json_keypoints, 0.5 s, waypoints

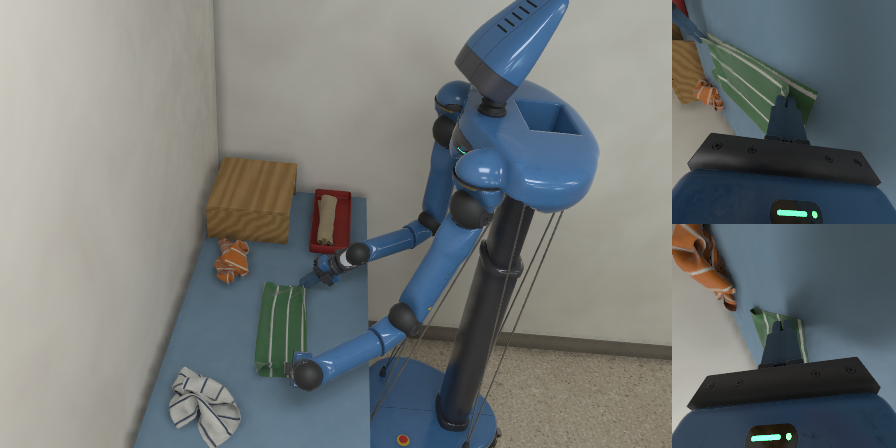R 504 -29 867, 76 0 -64, -64 -1 -76, 2. L 499 331 864, 15 -72 -68, 0 69 -72, 2. Base. Camera 471 1508 2245, -3 -81 -59, -100 -3 9
{"right": {"points": [412.0, -29.3, 944.5, 511.0, -28.8, 875.7, 496.6, -29.0, 858.6]}, "left": {"points": [481.2, 417.2, 946.3, 499.2, 339.0, 856.4, 499.2, 323.6, 872.6]}, "base": [0.0, 0.0, 0.000]}

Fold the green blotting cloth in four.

{"right": {"points": [422.2, -29.0, 954.3, 531.4, -28.9, 897.4, 495.5, -29.2, 855.3]}, "left": {"points": [481.8, 406.9, 955.4, 499.8, 340.1, 853.5, 499.8, 302.0, 893.6]}, "base": [0.6, 0.0, 0.000]}
